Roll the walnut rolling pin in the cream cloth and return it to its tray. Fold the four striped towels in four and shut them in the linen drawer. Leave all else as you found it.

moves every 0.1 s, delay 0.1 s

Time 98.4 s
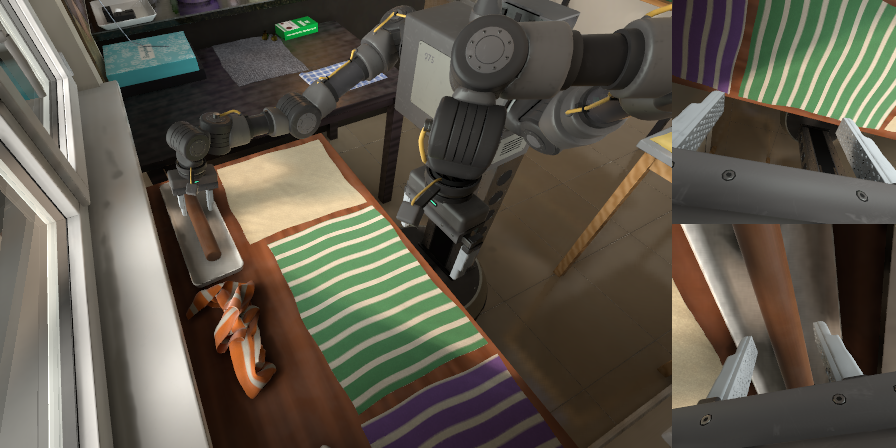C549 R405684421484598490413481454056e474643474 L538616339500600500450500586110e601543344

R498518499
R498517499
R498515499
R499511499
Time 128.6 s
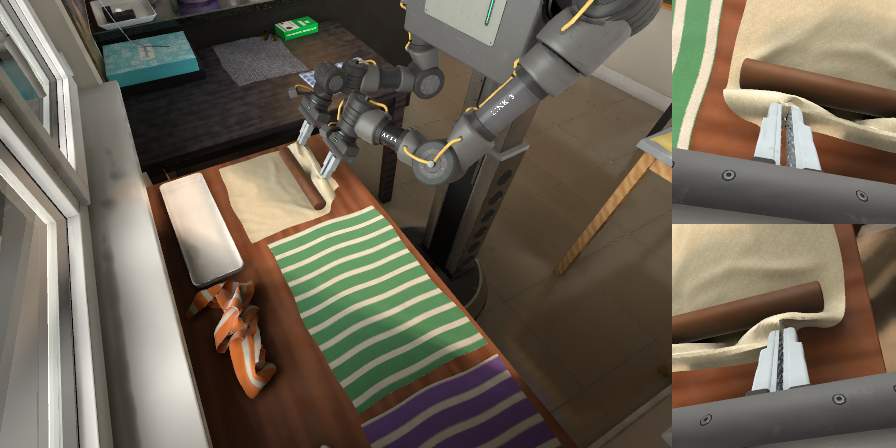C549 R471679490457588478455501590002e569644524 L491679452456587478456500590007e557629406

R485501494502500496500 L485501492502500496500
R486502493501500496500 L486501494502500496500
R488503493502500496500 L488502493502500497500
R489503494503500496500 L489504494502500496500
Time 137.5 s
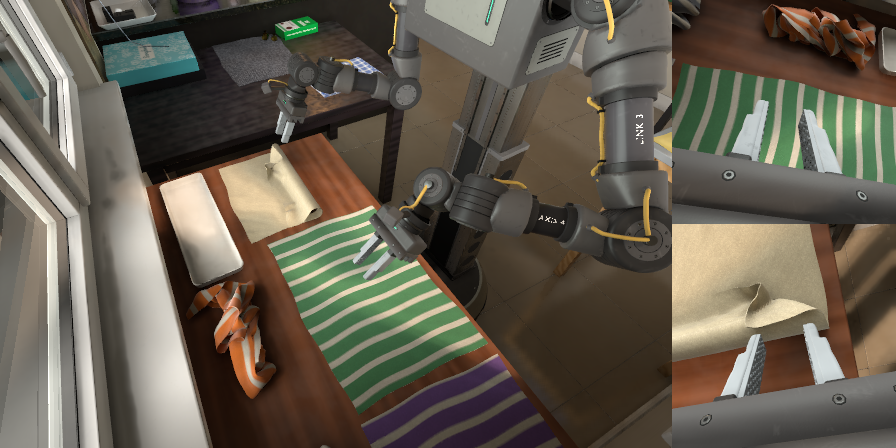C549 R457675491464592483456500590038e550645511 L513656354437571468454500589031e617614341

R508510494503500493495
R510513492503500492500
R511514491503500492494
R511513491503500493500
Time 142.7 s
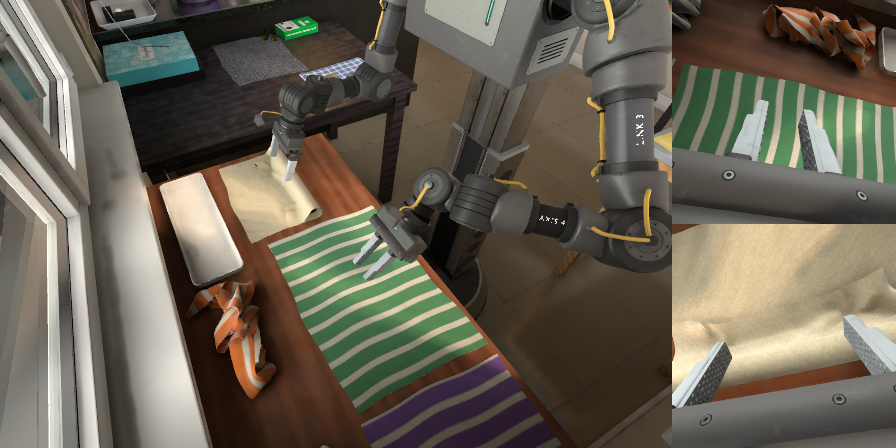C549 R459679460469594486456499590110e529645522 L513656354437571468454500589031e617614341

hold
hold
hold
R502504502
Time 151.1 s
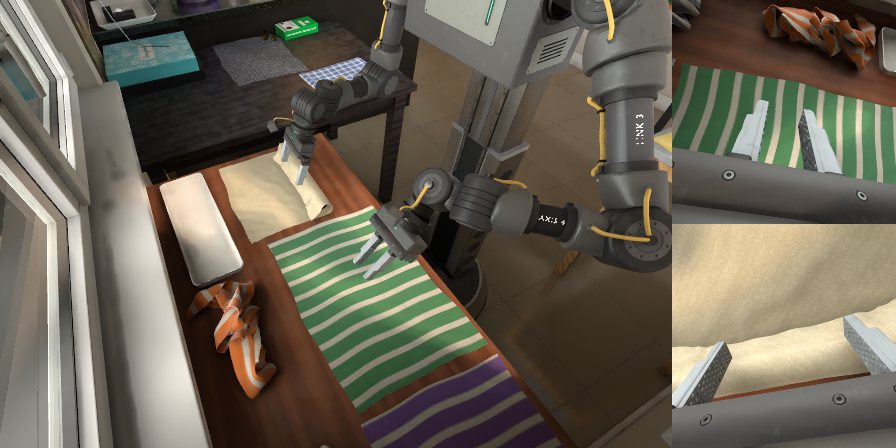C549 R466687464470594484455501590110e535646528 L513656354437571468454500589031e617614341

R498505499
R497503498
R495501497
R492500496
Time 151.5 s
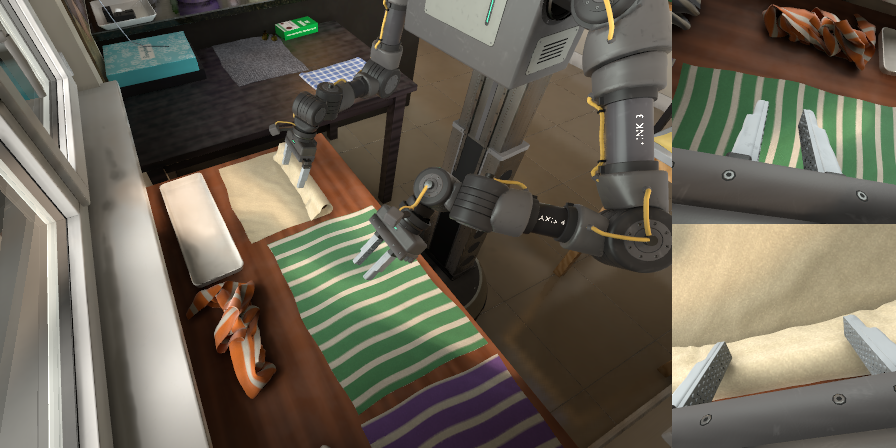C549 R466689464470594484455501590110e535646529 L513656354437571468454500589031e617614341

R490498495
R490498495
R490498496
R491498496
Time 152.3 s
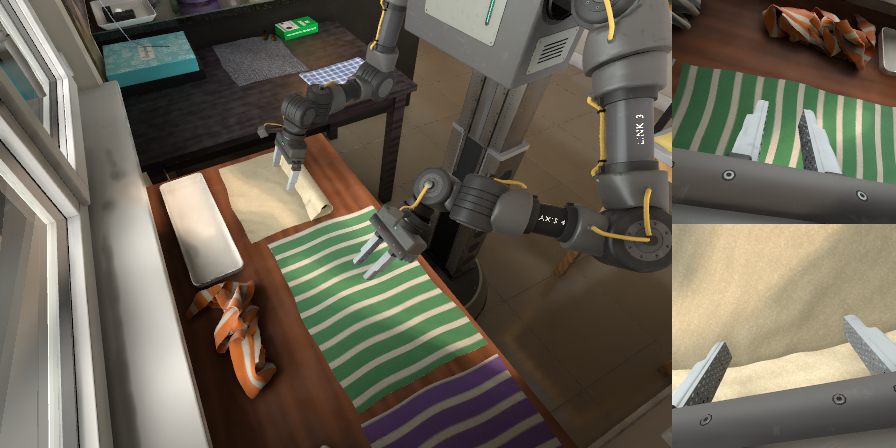C549 R459688460470594484455501590110e530645523 L513656354437571468454500589031e617614341

R490498495
R490498496
R490498495
R490499495
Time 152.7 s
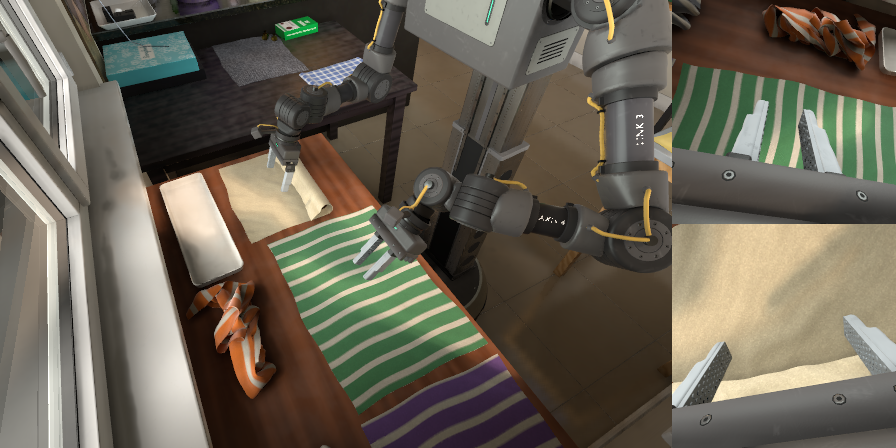C549 R455687458470594484456501590110e527644520 L513656354437571468454500589031e617614341

R491500496
R491500496
R490500495
R490501495
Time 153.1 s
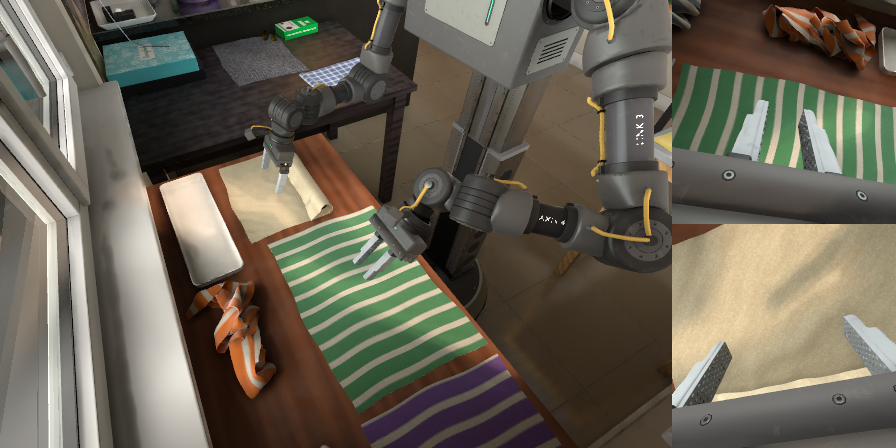C549 R451687456470594484455501590110e524643517 L513656354437571468454500589031e617614341

R491502496
R491502496
R491502496
R492502496
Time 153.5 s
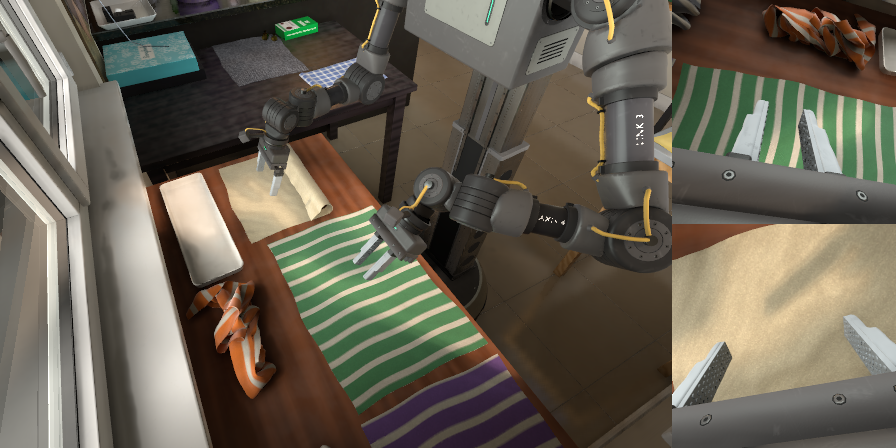C549 R448688454470594484455501590110e521642515 L513656354437571468454500589031e617614341

R495502497
hold
hold
hold
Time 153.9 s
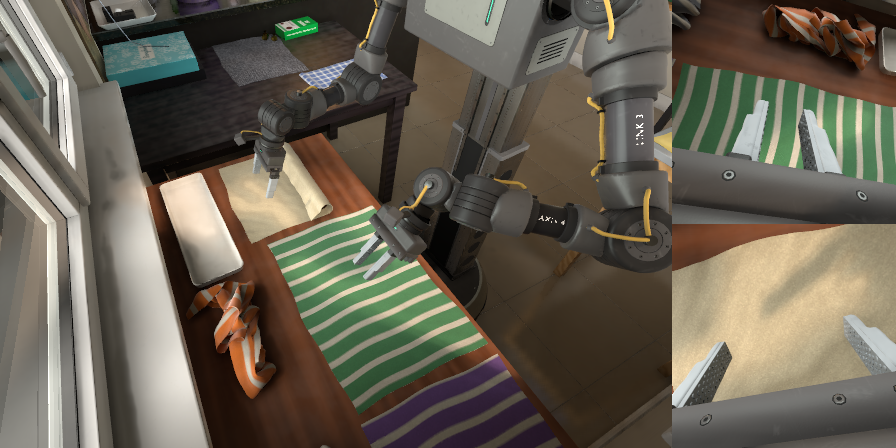C549 R445689453470594484455501590110e519642513 L513656354437571468454500589031e617614341

R504494502
R508489504501500501500
R514486506
R518486508501500501500
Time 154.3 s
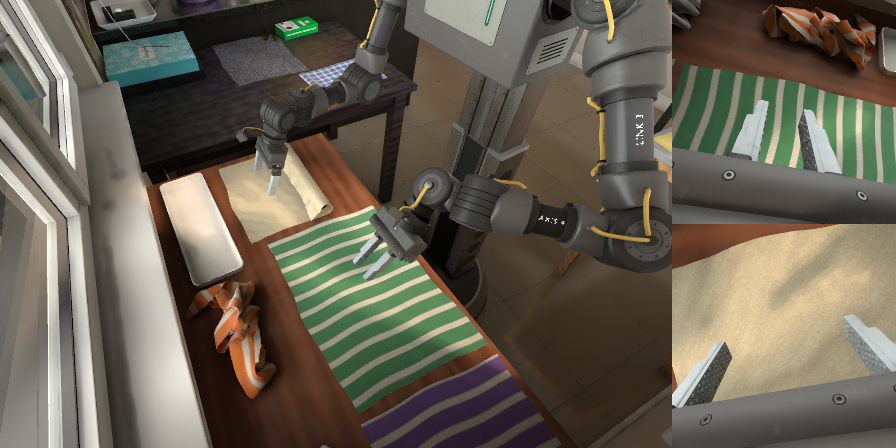C549 R447686454469594485455500590110e520642514 L513656354437571468454500589031e617614341

R522489510501497501500
R526494513503493502500
R531498516505490502500
R534499518505488503500
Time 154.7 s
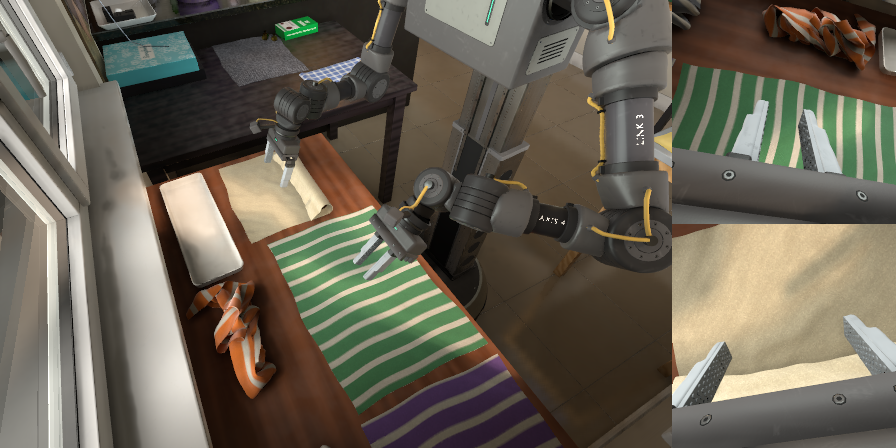C549 R456682458468594486450496587110e526644520 L513656354437571468454500589031e617614341

R535499518505487503500
R533499516505487502500
R526499513505489502500
R518501509504491502500
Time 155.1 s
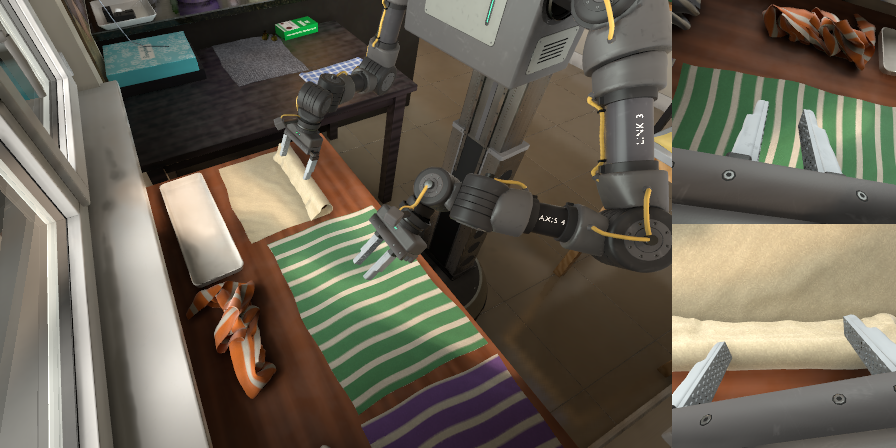C549 R470681465467593486436489576110e533645532 L513656354437571468454500589031e617614341

R510505505503494501500
R504509503
R501511501
R501511501
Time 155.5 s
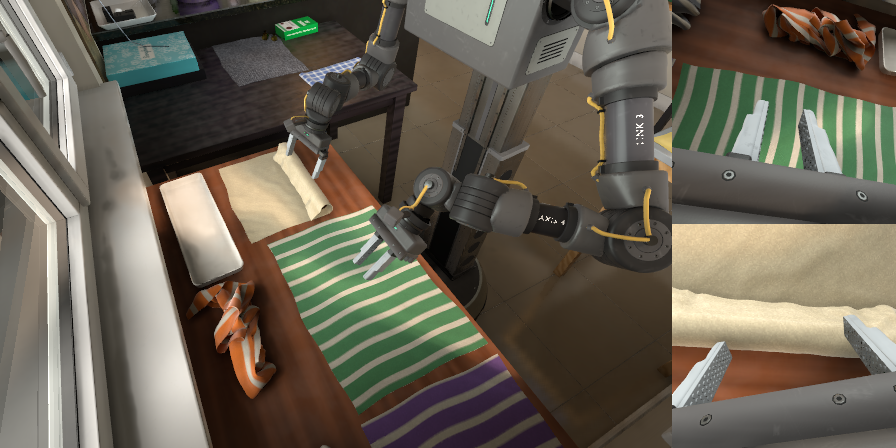C549 R474683467467593487431485571110e533644539 L513656354437571468454500589031e617614341

R501508500
R500506500499501500500
R497503499498505499500
R496500498498508499500
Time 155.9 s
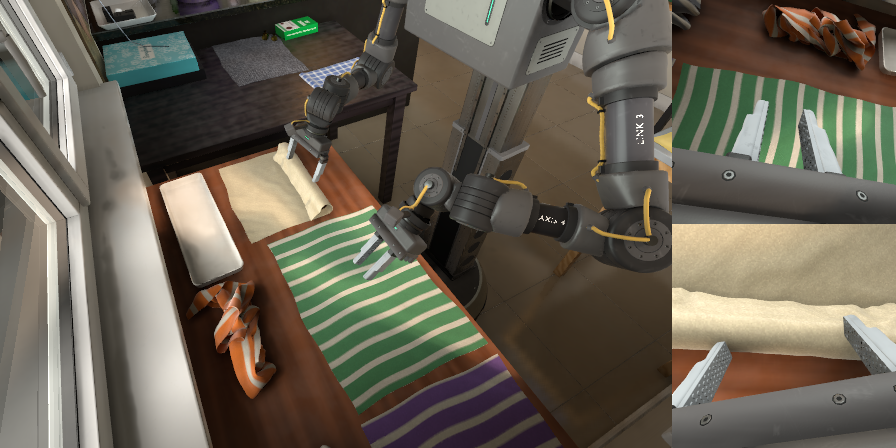C549 R474687467467593487432486572110e532644540 L513656354437571468454500589031e617614341

R495500497498511499500
R493499497498511500500
R493499497498511500500
R494499498499511499500
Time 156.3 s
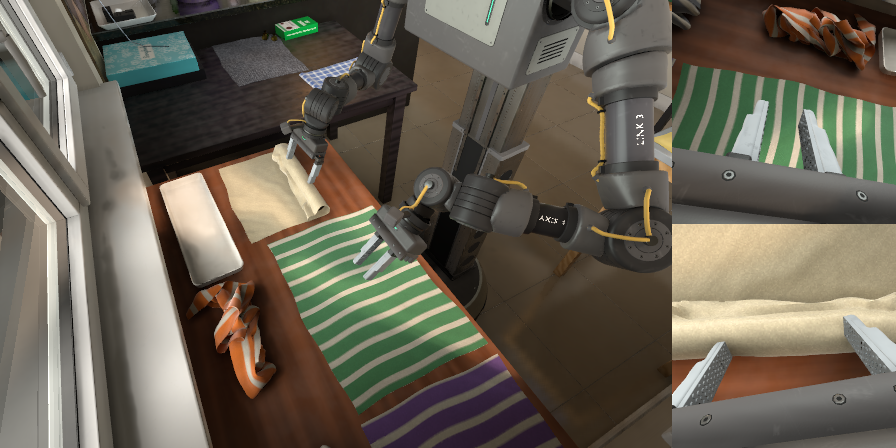C549 R472686466466593489443489581110e530644539 L513656354437571468454500589031e617614341

R495499498499511499500
R494499497498511499500
R493499497498511500500
R494499497498511500500
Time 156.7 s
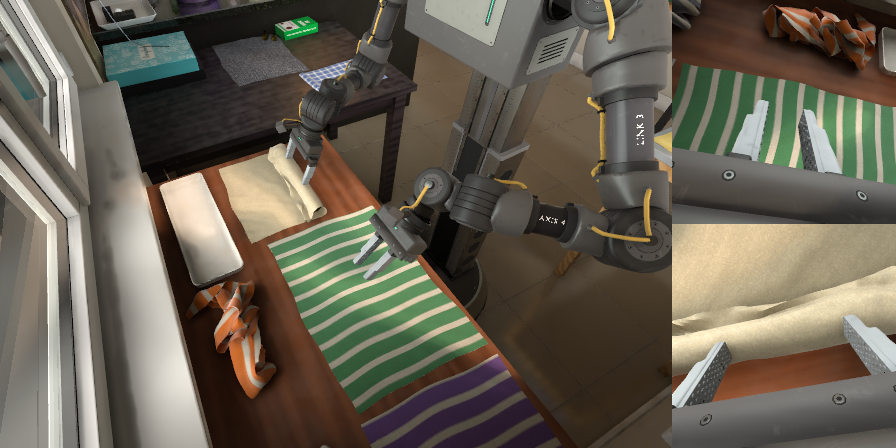C549 R469686465466594492456492589110e526643537 L513656354437571468454500589031e617614341

R494499498499510500500
R495500497500510499500
R494500497500511499500
R494500497501511500500
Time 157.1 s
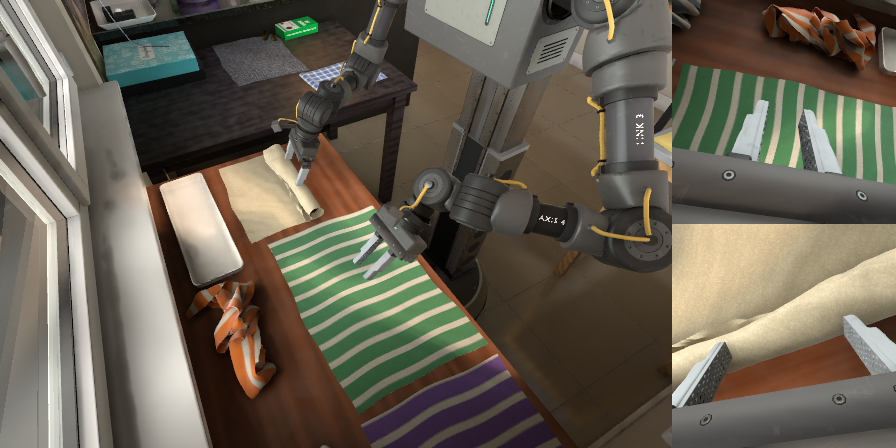C549 R467686464465594496470493595110e522642536 L513656354437571468454500589031e617614341

R494500497501511500500
R495501497501510499500
R497503498495506498500
R499505499490502498500
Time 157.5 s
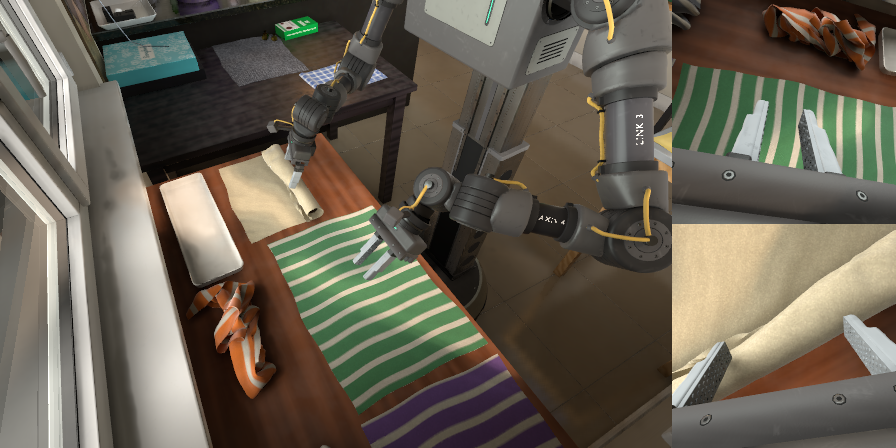C549 R465686463466594501484493598110e516641532 L513656354437571468454500589031e617614341

R501505501490500498500
R501503500492500499500
R500499500492500499500
R499499500491500499500
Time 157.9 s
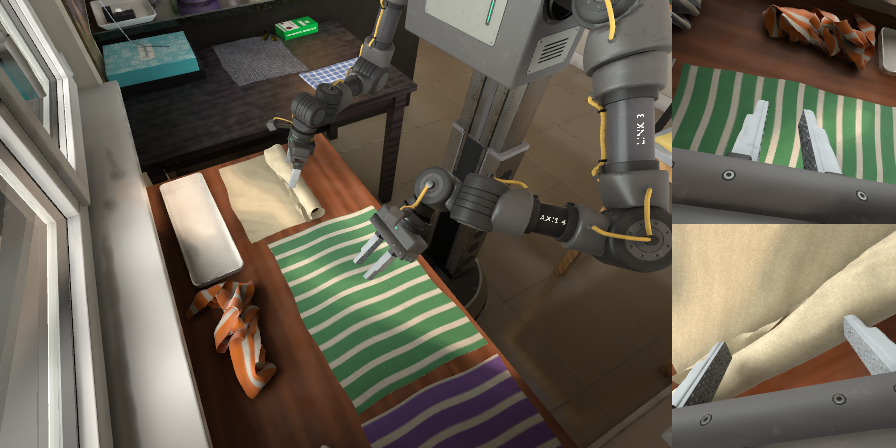C549 R465687463468594490485506599110e527644531 L513655354437571468454500589031e617614341

R497499499494496499500
R496501498498492501500
R494501497500489501500
R494502498501489501500
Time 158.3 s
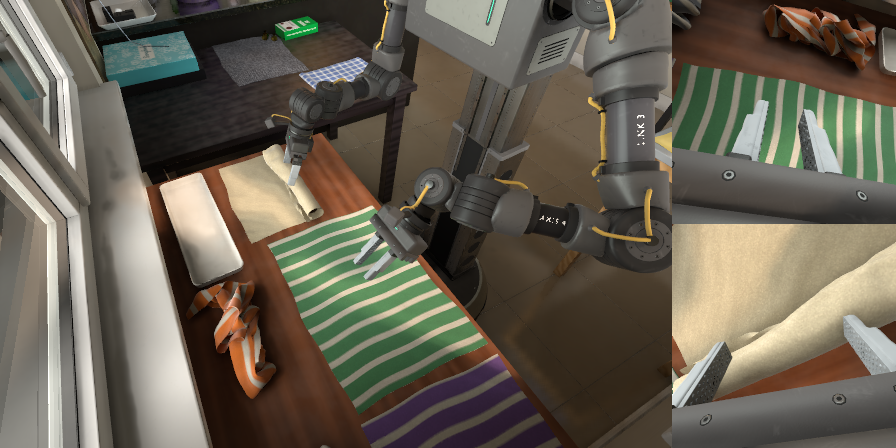C549 R464686462469593482478511597110e536646526 L513656354437571468454500589031e617614341

R493501497501489501500
R493501497502488501500
R493501497501488501500
R494500496501488501500
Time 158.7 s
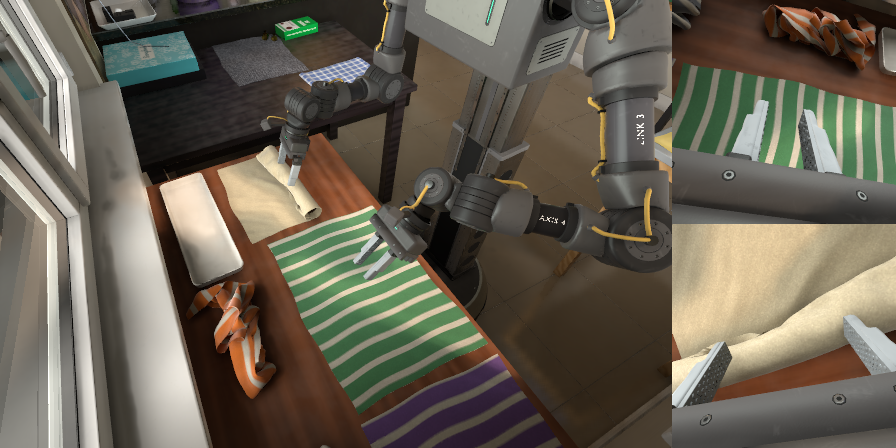C549 R462686461471594480463508593110e537646521 L513656354437571468454500589031e617614341

R494500496501489501500
R494500496501489501500
R494500497501489500500
R494500497501489500500
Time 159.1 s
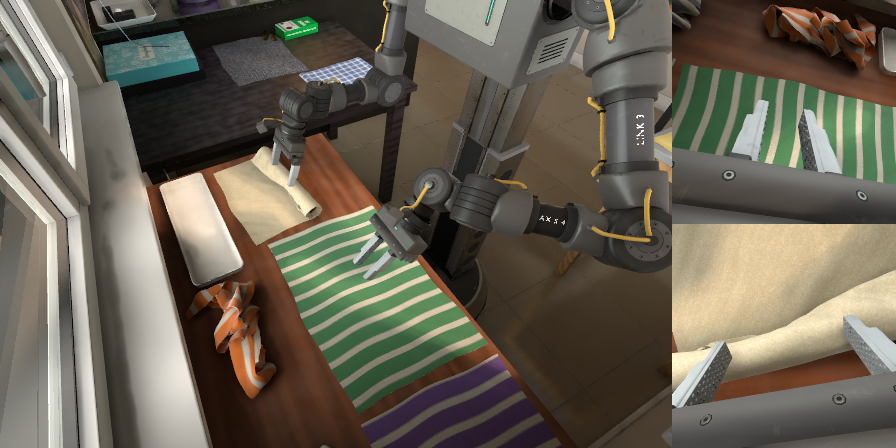C549 R459686460473594477449506586110e537646516 L513656354437571468454500589031e617614341

R494500497500489499500
R494500498500489499500
R494500497499489499500
R494500497500490500500
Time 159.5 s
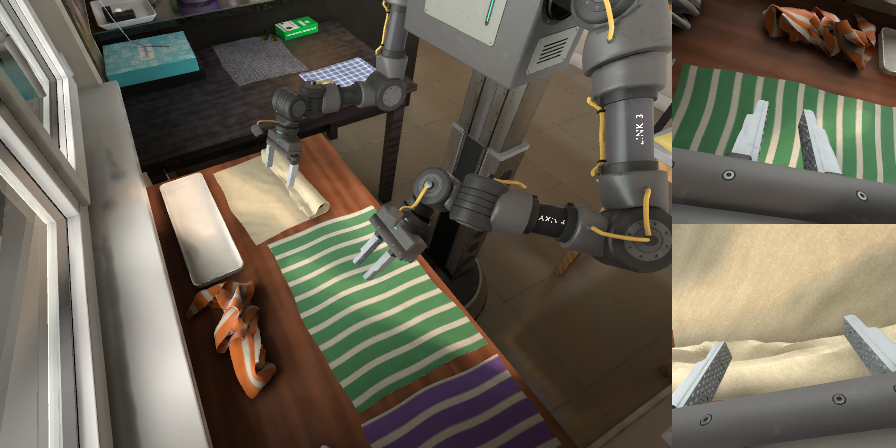C549 R457686459477594474438507578110e537644508 L513656354437571468454500589031e617614341

R496502498504494503500
R498504500508497506500
R500506502508499507500
R501504501506500505500
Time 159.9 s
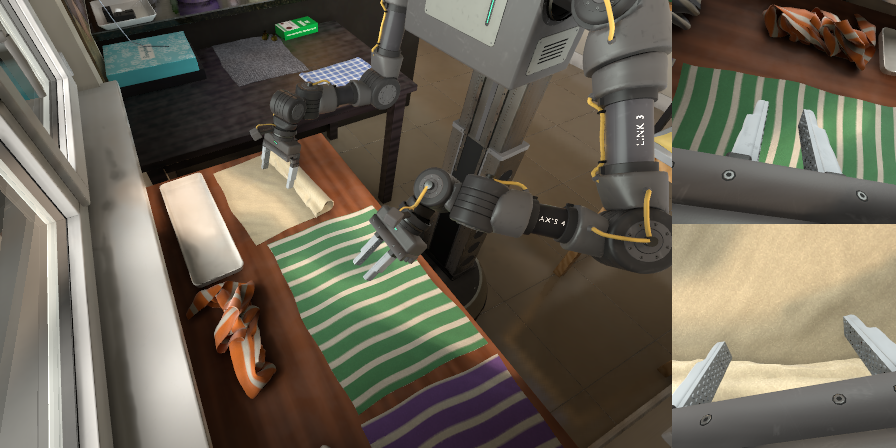C549 R456687458475594478431498572110e533644511 L513656354437571468454500589031e617614341

R501502500
hold
hold
hold
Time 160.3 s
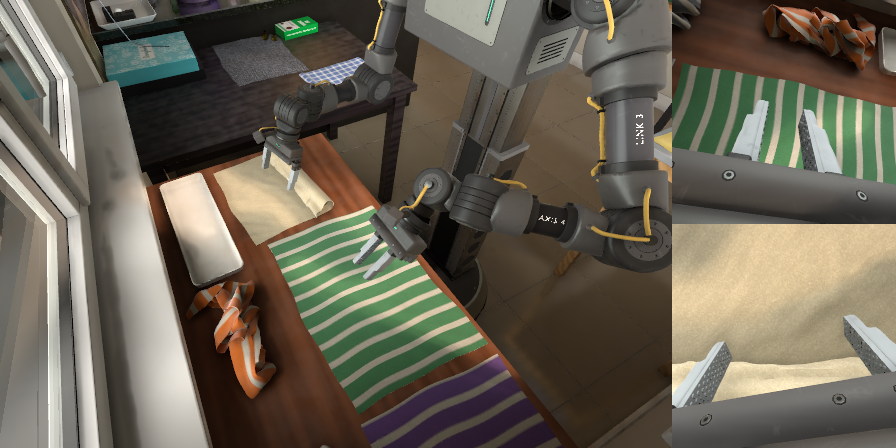C549 R456688458472594482431493572110e528644518 L513656354437571468454500589031e617614341

hold
R500499501499502500500 L500501504500502500496
R501497501499504500500 L499502508500503499493
R503494502498505500500 L499505515500504499500
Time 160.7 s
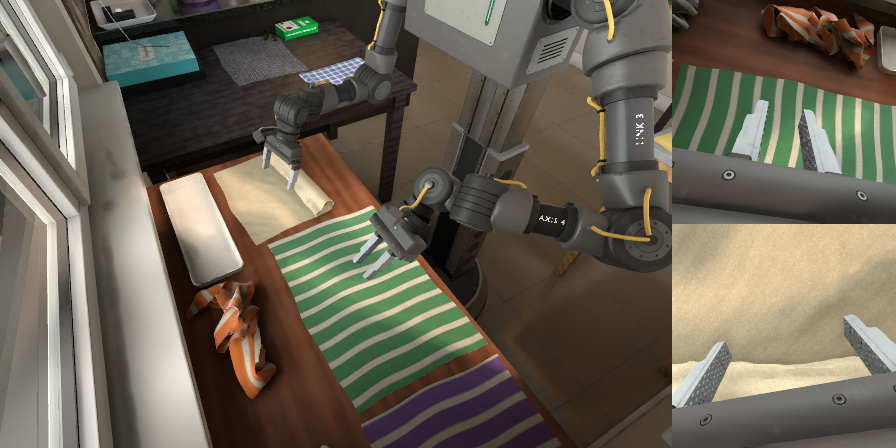C549 R456687458472594482432494573110e529644518 L513656355437571469455500590031e617614341

R504492504498506499500 L497507522501504499496
R504491505498507499500 L497510530501505499500
R505492505498507499500 L496511535500505499497
R505493505498506499500 L496513540500506499500
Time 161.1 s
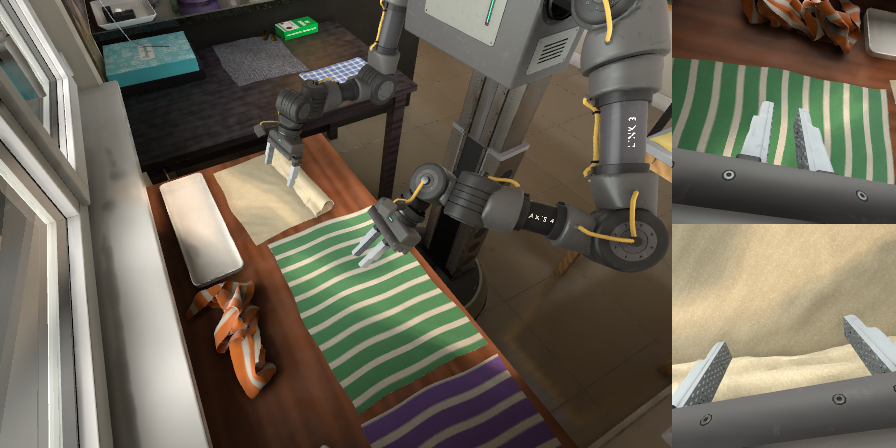C549 R457684460471594482439496579110e531645518 L512659364436572473461500592018e615617343

R506495504498506499500 L496514543500506499497e487511511
R506497504 L496515545501506499500e481509510
R506500505499502500500 L496516544500506499497
R507501506 L495516545500506499500
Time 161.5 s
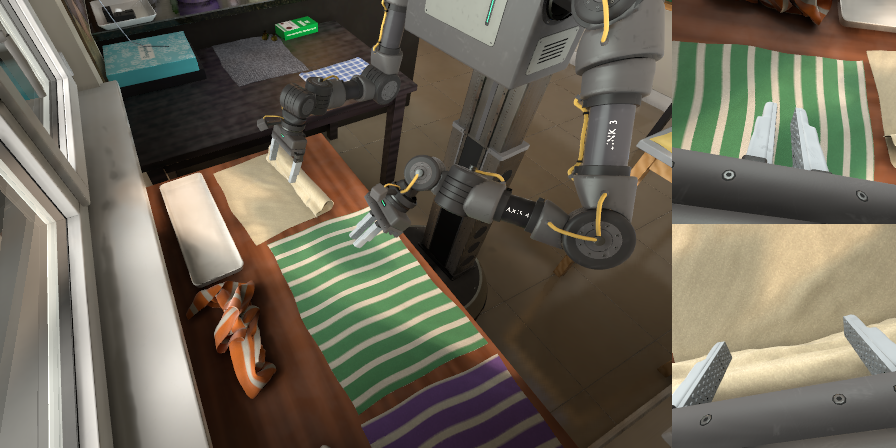C549 R460682461471594482444499583110e534645519 L510665382435573479469500595012e610621348

R508501506 L495516545500506499497
R509500506500501500500 L495515542501506499500
R509501506 L496514539501506499500
R509501506 L498514537500506499500e479507515
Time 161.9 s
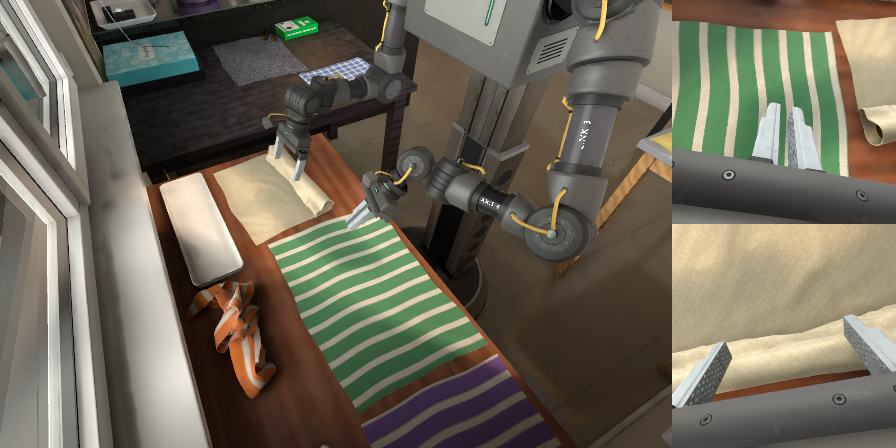C549 R463683464471594481445499584110e537646522 L508671399435574485477500597009e599625353

R509501507 L499514537500506498500e480507516
R509501507500501499500 L499515537500507498500e485509518
R509501506 L500516537501507498503e489510519
R510501506499501500500 L501516537501507498503
